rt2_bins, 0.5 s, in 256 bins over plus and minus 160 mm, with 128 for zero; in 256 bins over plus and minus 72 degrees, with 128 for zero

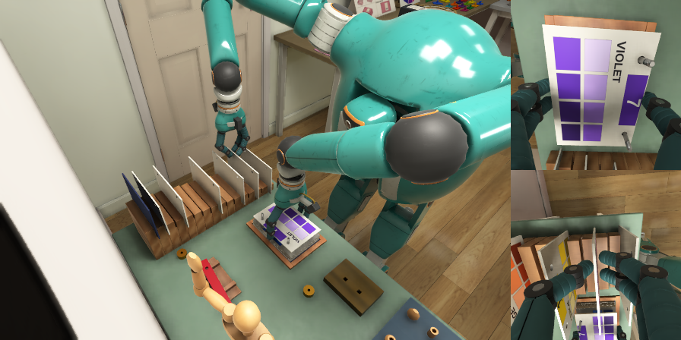R 342 -298 885, 0 0 -100, -100 1 0, 6, tips 0 -11 146, 12 12 146, -12 12 146. L 351 -43 809, 2 2 -100, 100 1 2, 101, tips 0 62 146, 12 -56 147, -12 -57 147. Base. Camera 728 307 1472, -45 -58 -68, -78 62 -1

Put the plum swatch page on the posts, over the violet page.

0 128 128 128 128 128 128 255 128 137 124 128 121 126 128 121 126 128 127 116 128 128 128 80 128 128 128 128 128 128 128 128 128 128 128 128
